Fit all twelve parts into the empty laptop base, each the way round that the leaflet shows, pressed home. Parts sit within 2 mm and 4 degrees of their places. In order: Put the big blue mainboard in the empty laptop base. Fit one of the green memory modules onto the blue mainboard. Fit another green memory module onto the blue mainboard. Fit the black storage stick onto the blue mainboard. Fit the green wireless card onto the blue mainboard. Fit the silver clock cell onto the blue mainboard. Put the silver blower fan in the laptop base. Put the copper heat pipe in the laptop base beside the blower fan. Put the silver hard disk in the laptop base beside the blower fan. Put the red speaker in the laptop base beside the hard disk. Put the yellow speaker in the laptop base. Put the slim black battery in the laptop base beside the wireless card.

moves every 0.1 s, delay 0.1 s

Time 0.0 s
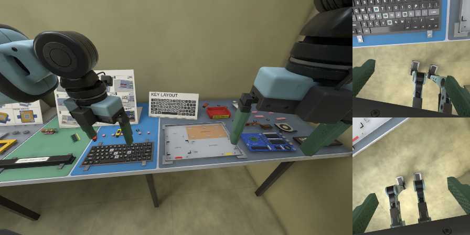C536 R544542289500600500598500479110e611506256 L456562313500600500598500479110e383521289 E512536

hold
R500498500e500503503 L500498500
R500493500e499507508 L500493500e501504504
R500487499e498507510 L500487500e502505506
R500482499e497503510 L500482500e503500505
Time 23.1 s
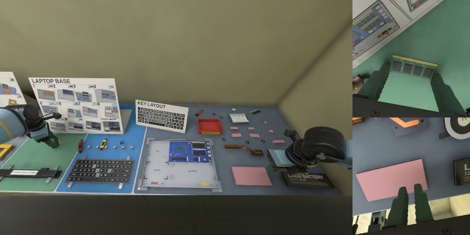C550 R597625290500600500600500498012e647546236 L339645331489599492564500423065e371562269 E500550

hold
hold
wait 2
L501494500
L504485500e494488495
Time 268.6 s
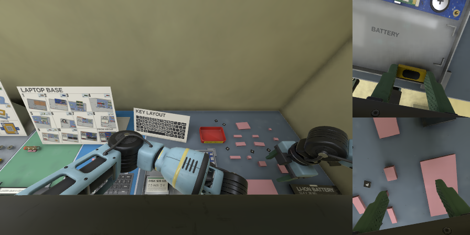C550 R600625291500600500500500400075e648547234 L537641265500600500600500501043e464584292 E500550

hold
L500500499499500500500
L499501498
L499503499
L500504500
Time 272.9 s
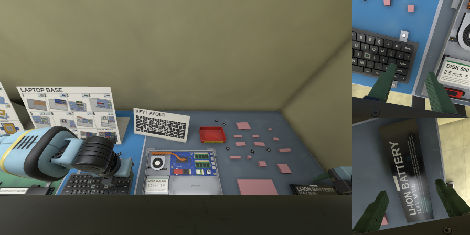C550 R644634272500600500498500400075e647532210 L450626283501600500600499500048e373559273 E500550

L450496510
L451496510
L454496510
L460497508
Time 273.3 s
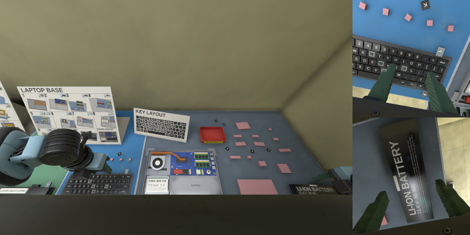C550 R644634272500600500498500400075e647532211 L428624288500600500600500500048e361551252 E500550

L473502505
L486507503
L494506501
hold
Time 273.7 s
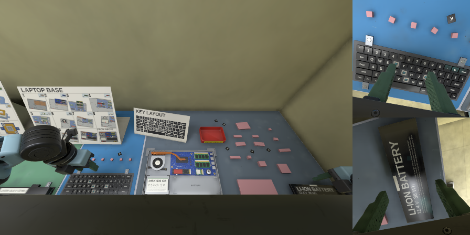C550 R644634272500600500498500400075e647532211 L415625290500600500600500500048e358548242 E500550

hold
hold
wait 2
L501500501
hold
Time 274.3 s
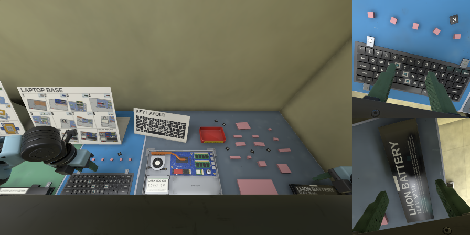C550 R644634272500600500498500400075e647532211 L415625290500600500600500500048e358549242 E500550

hold
hold
R500507500500501501492
R500513500501501501500
R500515500
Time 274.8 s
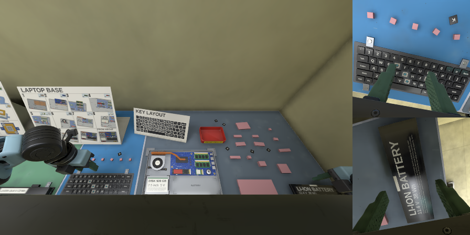C550 R644635272500600500497500400074e647533211 L415625291500600500600500500048e358549243 E500550

R500514500
R500511499
R500507500
R500503500
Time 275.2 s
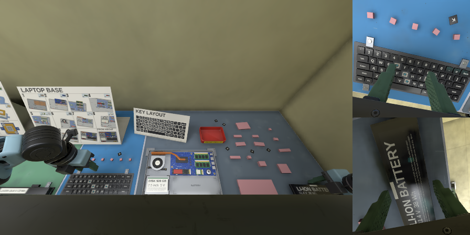C550 R644641272499600501497501400067e647535214 L415625291500600500600500500048e358549243 E500550

R500501500
hold
hold
R500500500500500500481
hold
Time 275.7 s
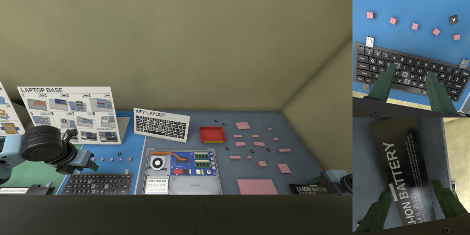C550 R644642272499600501497501400067e648535214 L415625291500600500600500500048e358549243 E500550

hold
hold
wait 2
R499492500
R495484501
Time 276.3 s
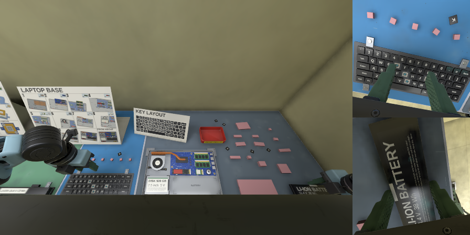C550 R644642272499600501497501400057e648535214 L415625291500600500600500500048e358549243 E500550

R482478503
R468478505
R457486508
R449495511
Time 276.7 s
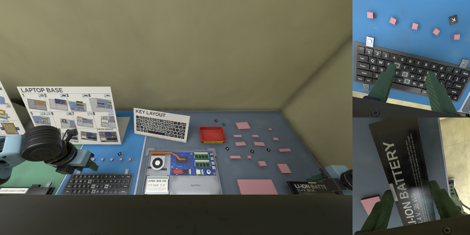C550 R634633274500600501497501400057e647533212 L415625291500600500600500500048e358549243 E500550

R447499512
R446500512
R446500511500499501500
R446500511
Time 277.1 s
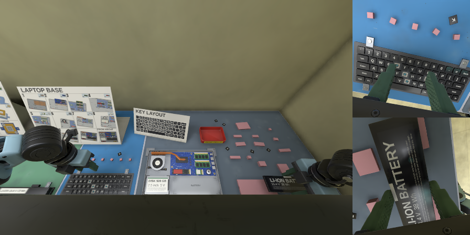C550 R607633279499600501498501400057e648541224 L415625291500600500600500500048e358549243 E500550

R446500511
R446499511500499500500
R446499511e488529548
R447500511
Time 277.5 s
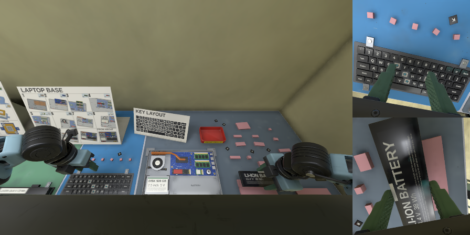C550 R584633284499600501499501400057e645554243 L415625291500600500600500500048e358549243 E500550

R447499508
R445499503
R445499498
R446500493500499500500e463527544
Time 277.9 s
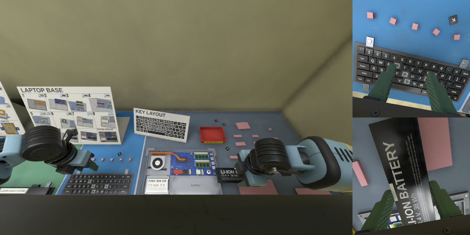C550 R563632286499600501499501400057e637564259 L415625291500600500600500500048e358549243 E500550

R446500491e459525542
R446499491e454525539
R447500490
R449501490
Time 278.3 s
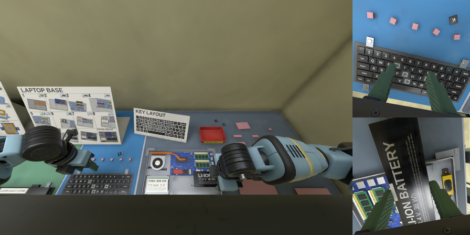C550 R539632282500600501499501400057e619576278 L415625290500600500600500500048e358549243 E500550

R457507492500499500500
R468515494
R482518497
R494517499500500501500
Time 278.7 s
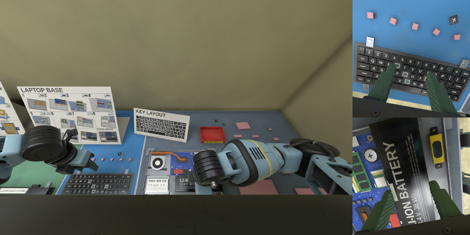C550 R522637279500600500500500400057e600586286 L415625291500600500600500500048e358549243 E500550

R499510499
hold
hold
hold
R501502501
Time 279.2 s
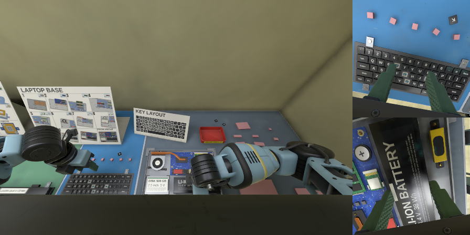C550 R521641278499600501500501400057e599588285 L415625291500600500600500500048e358549243 E500550

R501504501499500499500
R500505500
R500504500
hold
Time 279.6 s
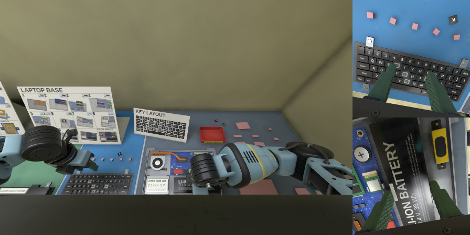C550 R521642279500600500500500400057e598588285 L415625291500600500600500500048e358549243 E500550

hold
hold
R500501500
R500504500
R500507500
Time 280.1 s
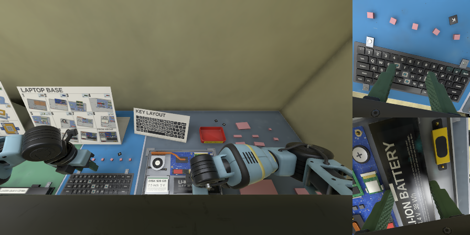C550 R521643279500600500500500400057e599589285 L415625291500600500600500500048e358549243 E500550

R500510500
R500513500 L500501501
R500515500
hold
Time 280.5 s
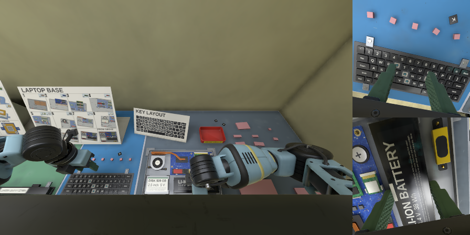C550 R521644279500600500500500400058e598589285 L415626291500600500600500500048e358549243 E500550

hold
R501510500
R501506500
R501502500 L500499501
R501499500
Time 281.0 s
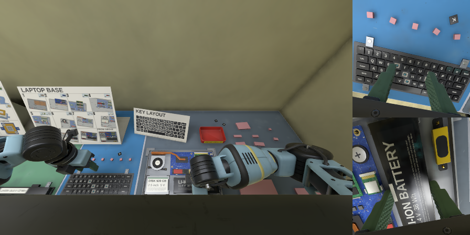C550 R521644279500600500500500400057e599589285 L415625291500600500600500500048e358549243 E500550

R500498500
R500498500
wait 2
R500498500500500499510
R500499500500500499505
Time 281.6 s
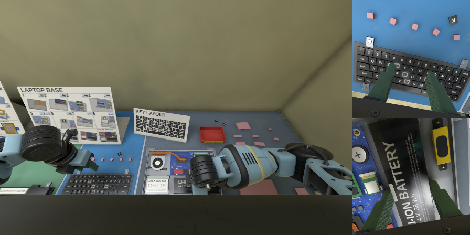C550 R521644279500600500500500400057e598589284 L415625291500600500600500500048e358549243 E500550

hold
hold
R500497500
R500491500
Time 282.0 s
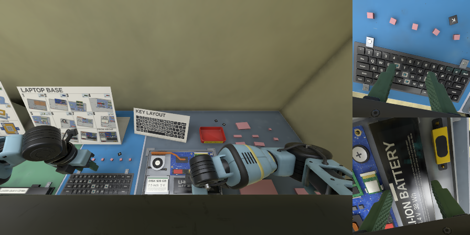C550 R521644279501600500500500400062e598589285 L415625291500600500600500500048e358549243 E500550

R500487500
R500486500
R500489500
R500494500
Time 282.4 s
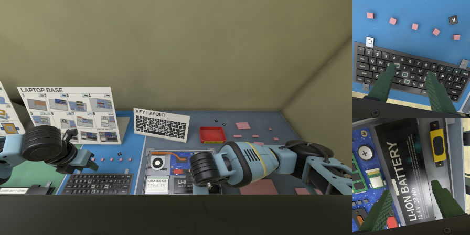C550 R521639279501600500500500400062e598587286 L415625291500600500600500500048e358549243 E500550

hold
hold
hold
R503494500
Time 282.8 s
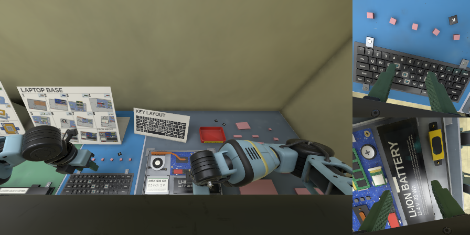C550 R521637279501600500500500400062e598587287 L415625291500600500600500500048e358549243 E500550

R508488501
R522487504
R537490505
R546492507e549475480
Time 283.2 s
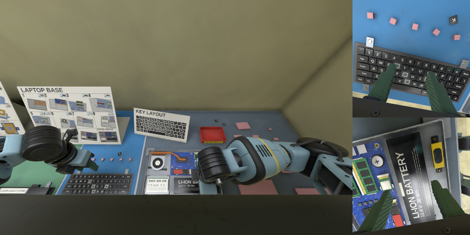C550 R528632280501600500500500400062e603584286 L415625291500600500600500500048e358549243 E500550

R550493507
R550493507
R550493508
R551493508500500501500
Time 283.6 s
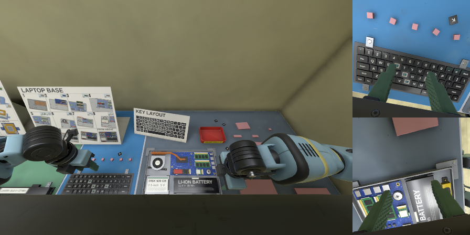C550 R550629283501600500500500400062e624573275 L415626291500600500600500500048e358549243 E500550

R551494507
R551494507
R550494508
R550493508
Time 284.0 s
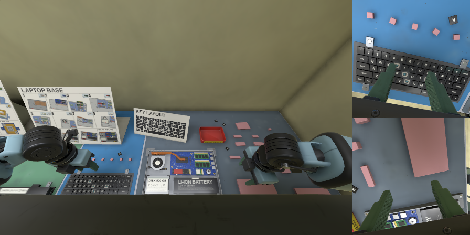C550 R573627287499600500500500400062e640560256 L415626291500600500600500500048e358549243 E500550

R550493508
R548494507
R542496506
R528501504
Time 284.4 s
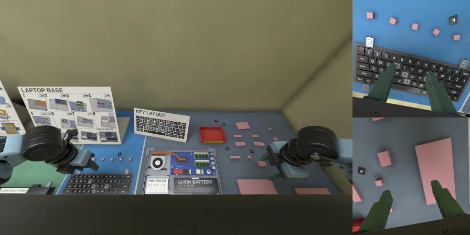C550 R594624290499600500500500400062e647549239 L415626291500600500600500500048e358549243 E500550

R515506502
R506506501
hold
hold
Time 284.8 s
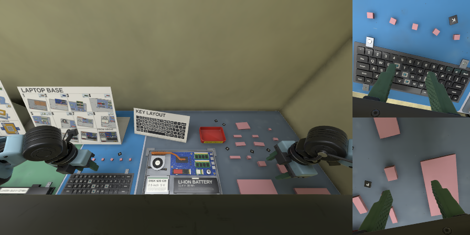C550 R600626291499600500500500400062e648547234 L415626291500600500600500500048e358549243 E500550

hold
hold
hold
hold
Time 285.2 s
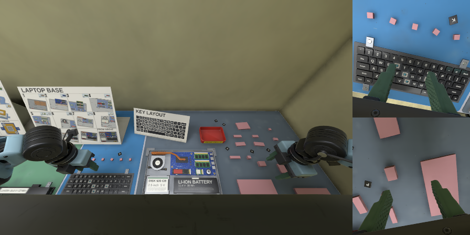C550 R600626291500600500500500400062e648547235 L415626291500600500600500500048e358549243 E500550

hold
hold
hold
hold
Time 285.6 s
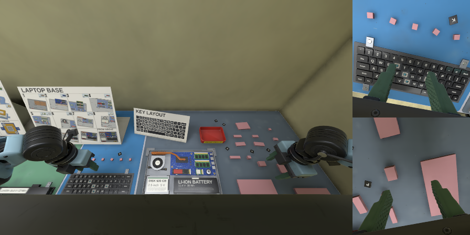C550 R600626291500600500500500400062e648547235 L415626291500600500600500500048e358549243 E500550

done
